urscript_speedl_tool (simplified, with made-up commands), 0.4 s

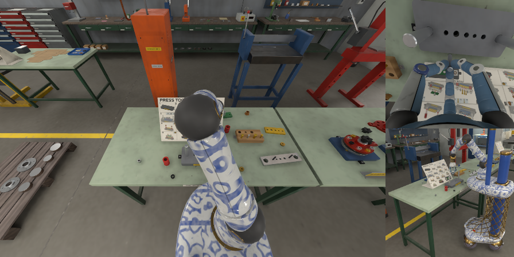R 103 629 444, 0 100 1, -91 0 41, 5, tips 0 -10 146, 9 5 146, -10 6 146. Base. Head 0 50. Camera 1604, 0 76 65, 100 0 0

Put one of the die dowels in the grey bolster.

speedl(in_tool([0.166, 0.136, 0.027, -0.01, 0.01, -0.05]), a=5)
rq_move(249)
set_thumb([0.000, -0.017, 0.015])
set_index([0.020, 0.010, 0.022])
set_middle([-0.018, 0.010, 0.022])
set_base([0.000, 0.000, 0.000])
set_head([0.00, 0.00])
